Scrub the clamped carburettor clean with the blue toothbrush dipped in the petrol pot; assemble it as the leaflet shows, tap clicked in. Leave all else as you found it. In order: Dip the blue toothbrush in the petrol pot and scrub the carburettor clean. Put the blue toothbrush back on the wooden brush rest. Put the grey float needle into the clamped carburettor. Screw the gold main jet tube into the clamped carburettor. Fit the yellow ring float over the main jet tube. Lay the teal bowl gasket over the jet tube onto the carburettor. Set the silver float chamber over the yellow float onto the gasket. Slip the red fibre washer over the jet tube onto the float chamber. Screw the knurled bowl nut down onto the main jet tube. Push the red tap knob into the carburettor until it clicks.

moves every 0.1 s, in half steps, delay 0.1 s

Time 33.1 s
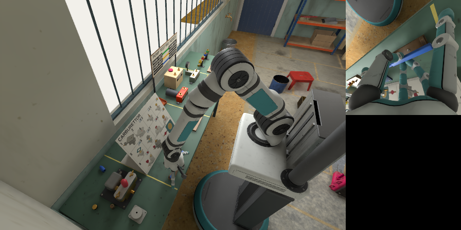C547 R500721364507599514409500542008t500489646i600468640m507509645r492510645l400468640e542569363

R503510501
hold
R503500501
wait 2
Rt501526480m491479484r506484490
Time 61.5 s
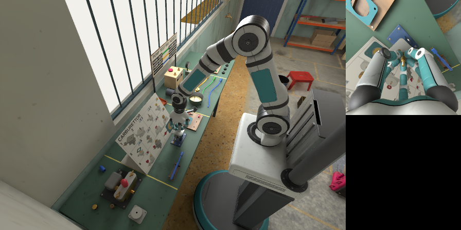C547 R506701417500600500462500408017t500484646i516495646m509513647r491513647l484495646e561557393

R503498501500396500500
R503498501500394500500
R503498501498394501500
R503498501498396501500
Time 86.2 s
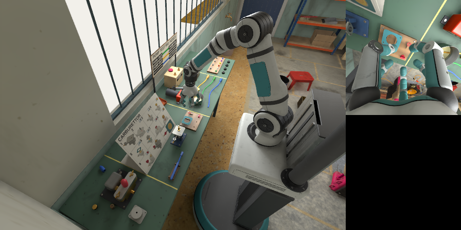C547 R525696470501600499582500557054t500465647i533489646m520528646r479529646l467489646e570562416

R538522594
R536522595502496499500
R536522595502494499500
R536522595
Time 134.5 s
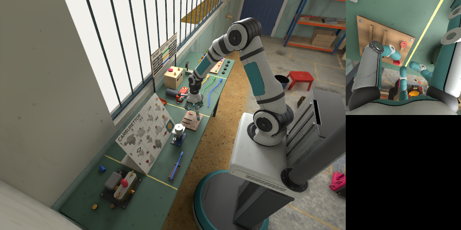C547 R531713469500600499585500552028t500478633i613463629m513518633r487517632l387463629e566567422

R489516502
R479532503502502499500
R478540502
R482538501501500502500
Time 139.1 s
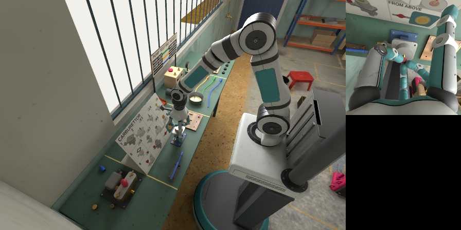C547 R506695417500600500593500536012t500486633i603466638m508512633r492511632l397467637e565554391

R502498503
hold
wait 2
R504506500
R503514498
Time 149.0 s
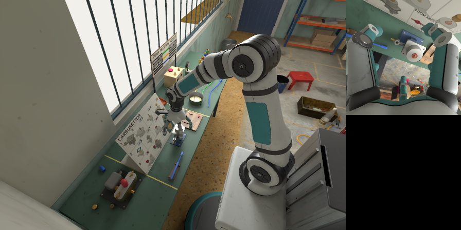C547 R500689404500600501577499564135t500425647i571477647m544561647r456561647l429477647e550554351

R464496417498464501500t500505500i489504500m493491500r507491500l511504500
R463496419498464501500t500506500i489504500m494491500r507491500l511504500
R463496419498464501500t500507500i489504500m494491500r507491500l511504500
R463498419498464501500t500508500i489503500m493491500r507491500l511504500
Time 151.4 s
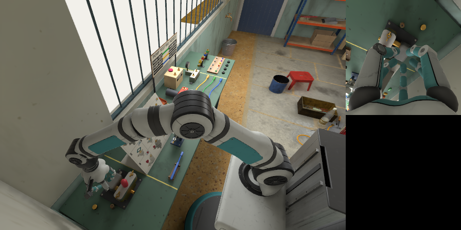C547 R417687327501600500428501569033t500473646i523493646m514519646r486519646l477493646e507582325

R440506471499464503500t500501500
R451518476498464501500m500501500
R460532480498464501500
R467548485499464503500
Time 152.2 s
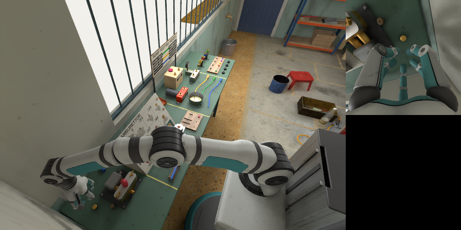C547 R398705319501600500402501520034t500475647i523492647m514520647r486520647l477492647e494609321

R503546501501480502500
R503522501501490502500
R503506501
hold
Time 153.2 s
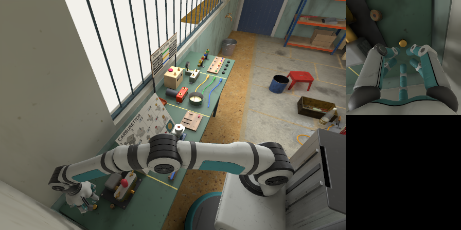C547 R398714319500600500400500508034t500475647i523492647m514520647r486520647l477492647e493613321

R503496501
hold
hold
R515516493
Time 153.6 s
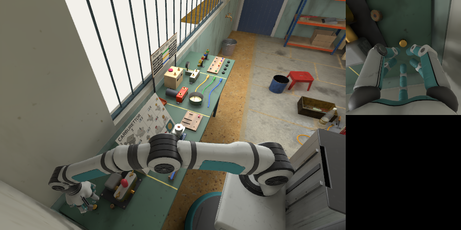C547 R398714319500600500400500508034t500475647i523492647m514520647r486520647l477492647e493613321

R522534487
R520542486
R514540492
R510538497500498500500
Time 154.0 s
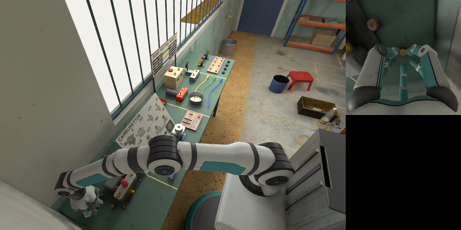C547 R402722316500600500400500508034t500475647i523492647m514520647r486520647l477492647e493614320

R504534500
R503518501
hold
hold
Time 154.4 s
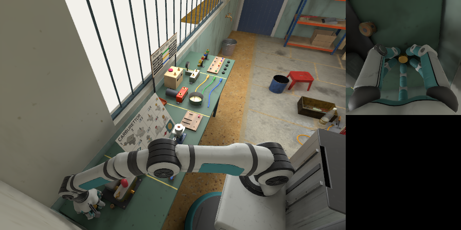C547 R402727316500600500400500507034t500475647i523492647m514520646r486520647l477492647e492617320

Rt500502500i499501500m499499500r501499500l502501500
Rt500505500i495502500m497496500r503496500l505502500
hold
Rt500505500i495502500m497496500r503496500l505502500
Rt500505500i495502500m497496500r503496500l505502500
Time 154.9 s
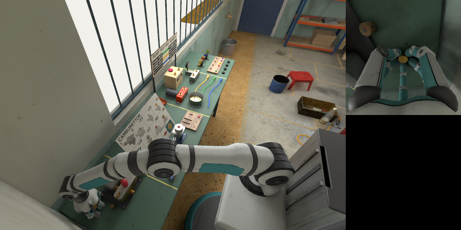C547 R402727316500600500400500507025t500480647i519494647m512517647r488516647l481494647e492617320

Rt500505500i495502500m497496500r503496500l505502500
Rt500505500i495502500m497496500r503496500l505502500
Rt500501499i498500499m499498499r501499499l502501499
Rt500504497i494502496m496494496r504495496l506502496
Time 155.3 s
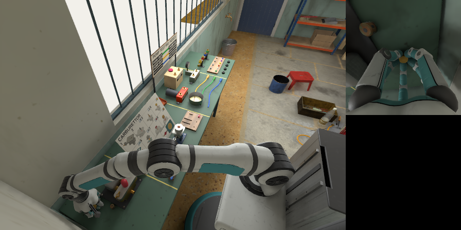C547 R402727316500600500400500507019t500483648i516495648m510515648r490514648l484495648e492617320

Rt500507495i489503493m494491493r506491493l511503493
Rt500509495i487504493m493489493r507489493l513504493
Rr507490494
hold
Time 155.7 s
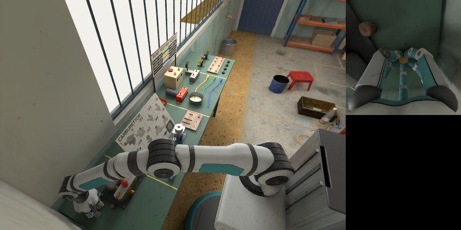C547 R402727316500600500400500507017t500484646i515495646m509514646r491513646l485495646e492617320

hold
R504476502500498500500r506491494
R507452503500492500500
R513428511498480501500
R525420522500468500500
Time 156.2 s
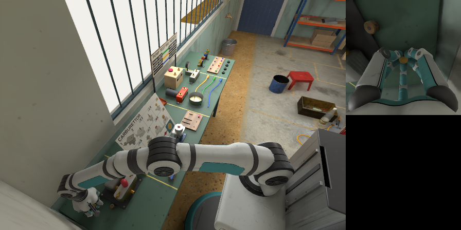C547 R402721316500600500400500502017t500484646i515495646m509514646r491513646l485495646e494609320

R539418537500466500500
R551422549500466500500
R559426555500466500500
R564432560499466498500
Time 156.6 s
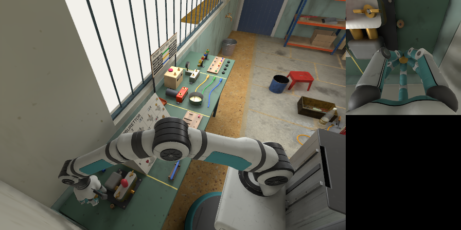C547 R411704325499600500403499477017t500484646i515495646m509514646r491513646l485495646e503589325

R564434560499464498500
R562436561502464499500
R563436562502464499500
R566438563501464497500
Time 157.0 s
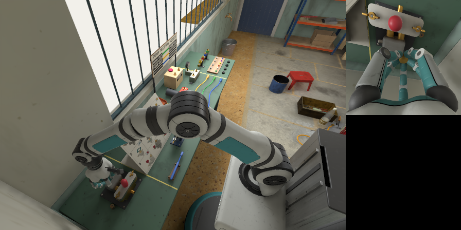C547 R425690338500600500413500451017t500484646i515495646m509514646r491513646l485495646e514573330

R568446566499464498500
R571454567500464500500
R572462569500464500500
R575470569502464499500
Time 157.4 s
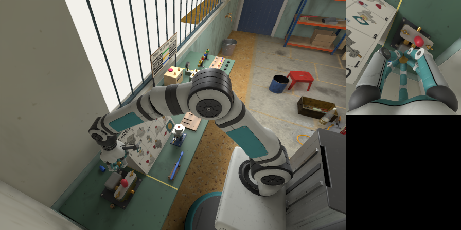C547 R439679352499600500429499429017t500484646i515495646m509514646r491513646l485495646e527563335

R577482573502464499500
R578488575502464499500
R578494575499464498500
R578496575499464498500
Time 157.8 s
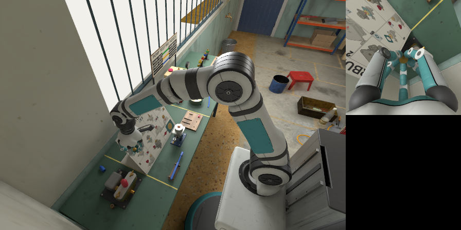C547 R456675368500600500451500413017t500484646i515495646m509514646r491513646l485495646e537557340

R578498575500464500500t500508496i487504492m495489494r506492495
R578498575502464499500
R578498575502464499500
R578498575500464500500
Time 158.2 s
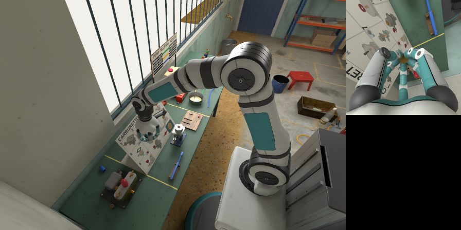C547 R472675385500600500477500403017t500484646i515495646m510513646r491513646l485495646e546554344

R578498575500464500500
R578498575502464499500
R579500574502464499500
R577502573502464499500
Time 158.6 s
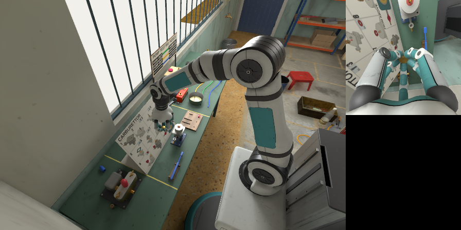C547 R489675401500600500504500400017t500484646i515495646m510513646r491513646l485495646e552552348

R571510567500464500500
R562526556500464500500
R545546540502464499500
R530560526502464499500
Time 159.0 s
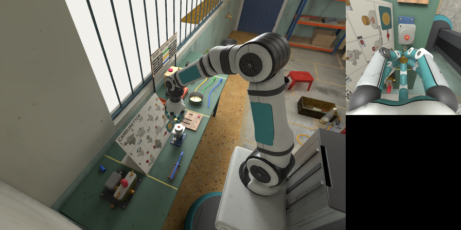C547 R503680415500600499531499405017t500484646i515495646m510513646r491513646l485495646e554554355

R514558512502472499500
R505546504501482502500
R502524499501492502500
hold
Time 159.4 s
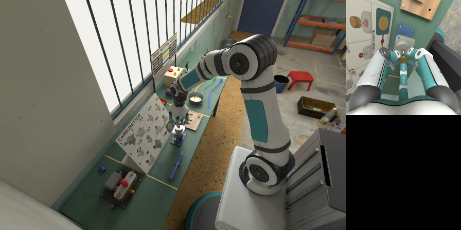C547 R506692418500600499548500412017t500484646i515495646m510513646r491513646l485495646e551558360

hold
hold
hold
hold
R501498497i488505493m494490494r505491495
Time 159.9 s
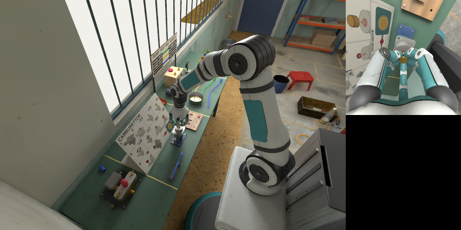C547 R506692418500600500548500412017t500484646i515495646m510513646r491513646l485495646e551558360

hold
hold
hold
R500506500500498500500
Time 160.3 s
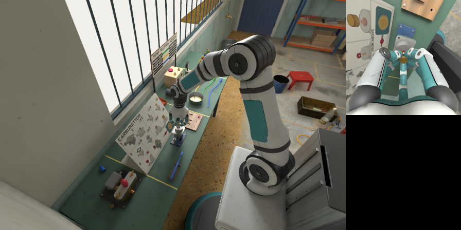C547 R506692417500600500548500412017t500484646i515495646m510514646r491513646l485495646e551558360

R500514500
R500516500
R502514499
hold
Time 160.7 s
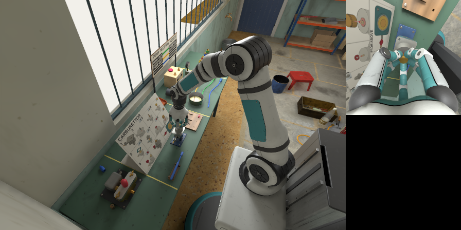C547 R506695417500600500549500413017t500484646i516496646m510514646r491513646l485495646e549559362

hold
R500500500
hold
R500500500500508500500t501509495i485504491m492487492r507490493l514505491
R500500500500544500500t501511494i482505489m491485490r509487491l517506489
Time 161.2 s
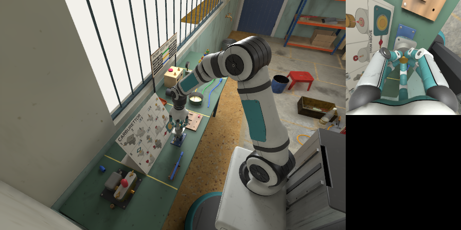C547 R506695417500600500547500412017t500484646i516495646m510514646r491513646l486495646e549559362

R500500500501584502500m490484490
R501500502501602502500i481506488
R503500501500606500500i482506489
R502500499500606500500
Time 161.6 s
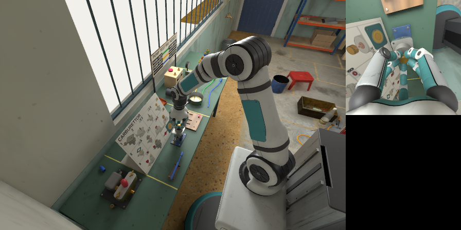C547 R506695418500600500479500402016t500484646i515495646m509514646r492513646l486495646e549559362

R502500499500606500500
R503500501500606500500
R502500499500606500500
R502500499500604500500
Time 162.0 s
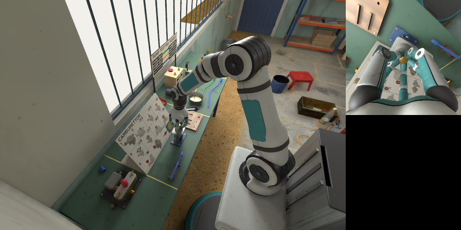C547 R506695418500600500415500447016t500484646i515495646m509513646r492513646l486495646e549559362

R502500499500604500500
R502500499500606500500
R502500499500606500500
R502500499500604500500
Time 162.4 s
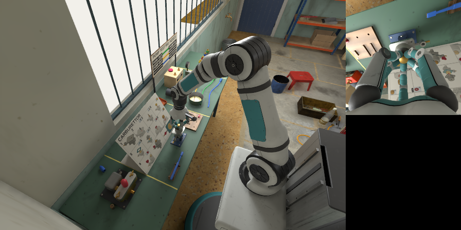C547 R506695418500600500403500524016t500484646i515495646m509513646r492512646l486495646e549559362

R502500499500604500500t501512494m492484490
R501500497500604500500
R501500497500606500500
R501500497500606500500
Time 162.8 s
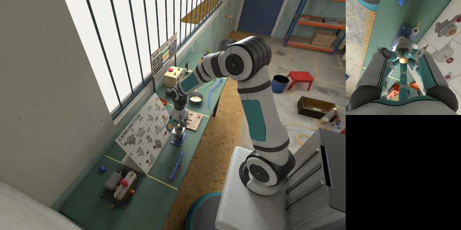C547 R506695418500600500449500586016t500484646i515495646m510513646r491512646l486495646e549559362

R501500497500604500500
R501500497500604500500
R499500498500604500500
R499500498500604500500t501512493i481506488
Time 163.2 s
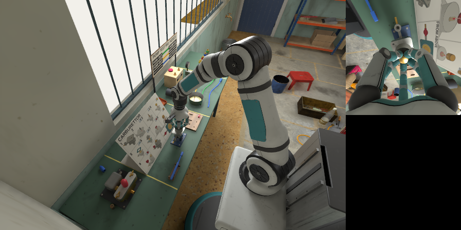C547 R506695417500600500525500597016t500484646i515495646m510513646r491512646l486495646e549559362

R499500498500606500500
R499500498500606500500
R499500498500604500500
R499500498500604500500
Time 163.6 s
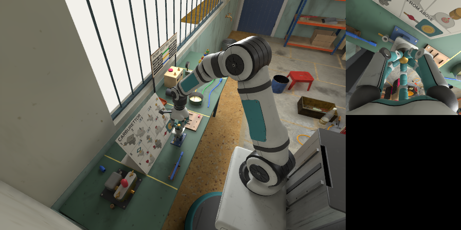C547 R506696417500600500587500550016t500484646i515495646m510513646r491513646l486495646e549559362

R500500500500606500500
R500500500500606500500
R500500500500604500500
R500500500500604500500
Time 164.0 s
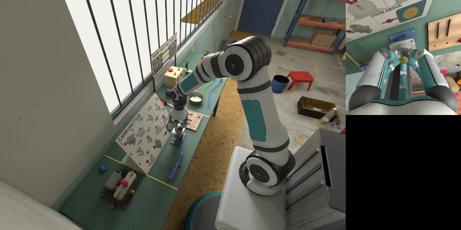C547 R506696417500600500596500473016t500484646i515495646m510513646r492513646l486495646e549559362

R500500500500598500500
R500500500500560500500
R500500500501520502500t501511493r507487492l516506490
Rt501511493
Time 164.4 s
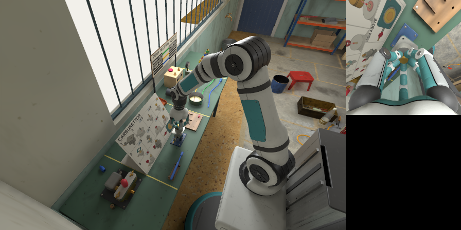C547 R506696417500600500573500432016t500484646i515495646m510513646r492513646l486495646e549559362

R500500500500500500500t501511493
Rt501512494
hold
Rt501509496i486505492m494487493r505490495l512505493
Rt500503499i495502498m498495498r502497499l504502498
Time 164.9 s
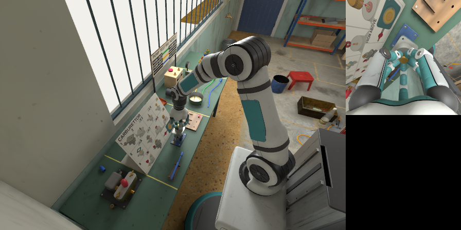C547 R506695417500600500573500432017t500484646i516495647m510514647r491513646l485495646e549559362

Rt500500499i501500500m500501500r500500499l499500500
Rt500499500r500500499
R500502500500496500500t500499499m500500499r499500499
Rt500499500i500499500r499500500l499500500
R502500499501490502500t500497500i502499500m502501500r498502500l497499500
R502500499501454502500t500496500i504498500m503502500r497503500l496498500
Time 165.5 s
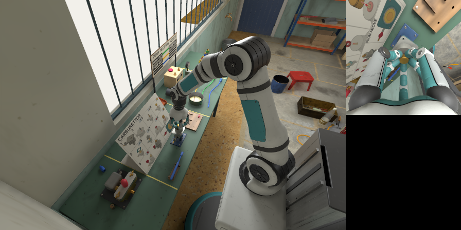C547 R506696417500600500574500433020t500482646i518495647m511516646r490515646l484495646e549559362

R503498501500416500500t500497500i504498499m503503500l497499500
R503498501500398500500i502499500m501502500r499501500
R502498499500396500500t500499500i501500500r499501500l498499500
R503498498500396500500l498499500
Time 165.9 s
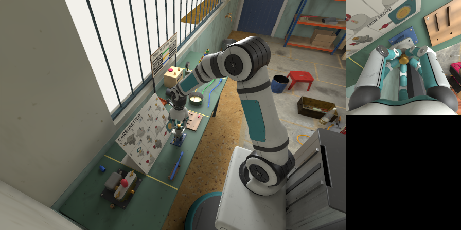C547 R505696418500600500599500489027t500479646i521493646m513518646r488517646l481494646e549559362

R502498499500396500500t500499500i501500500r499501500l498499500
R503498501500396500500t500499501r499501501
R502498499500394500500
R502498499500394500500
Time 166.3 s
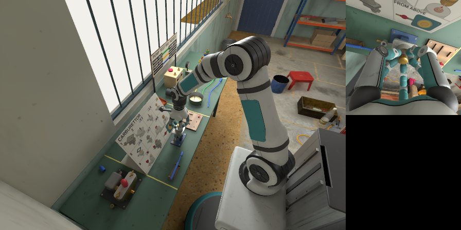C547 R506696418500600500578500563029t500478646i522493646m513518646r487518646l479493646e549559362

R502498499500396500500
R503498501498396501500
R503498501498396501500
R502498499500396500500
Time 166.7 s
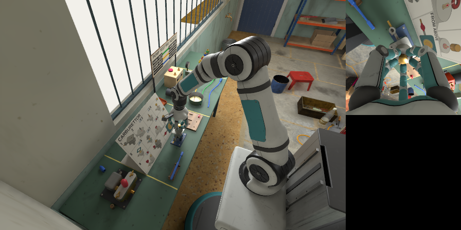C547 R506696418500600500509500600030t500477647i522493646m513518646r487519647l479493646e549559362

R502498499500394500500
R502498499500394500500
R502498499500396500500
R502498499500396500500
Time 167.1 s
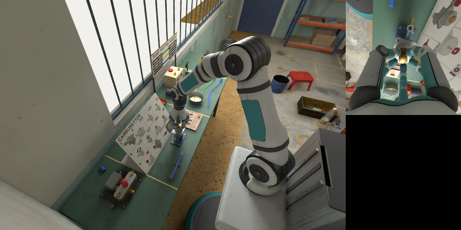C547 R506696418500600500435500576030t500477647i522493646m513518646r487519647l479493646e549559362

R502498499500396500500
R502498499500396500500
R502498499500396500500
R502498499501394502500
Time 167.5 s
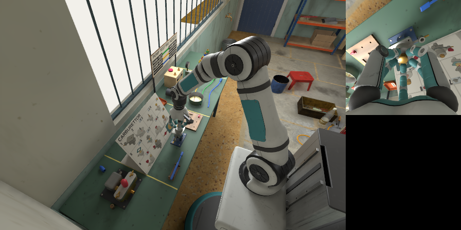C547 R506695418500600500400500508030t500477647i522493646m513518646r487519647l479493646e549559362

R502498499501394502500
R503498501500396500500
R503500501500396500500
R502500499500396500500
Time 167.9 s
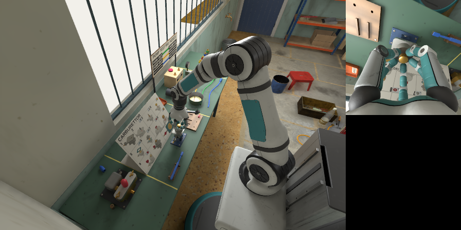C547 R506695418500600500425500434030t500477647i522493646m513518646r487519647l479493646e549559362

R502498499500396500500
R502498499500396500500
R502498499500396500500
R502498499500394500500
